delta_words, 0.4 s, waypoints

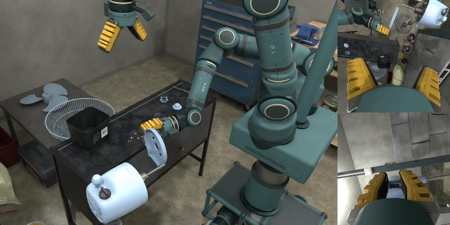R -45 645 750, -85 3 -53, 3 100 1, 22. L -105 317 742, 0 100 0, -66 0 -75, 87. Camera 1614, 4 59 81, 100 -6 0

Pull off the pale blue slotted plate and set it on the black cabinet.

R right 6 down 41 away 149 tipaway 5 cw 9 tipright 12 close 16 L right 0 open 1
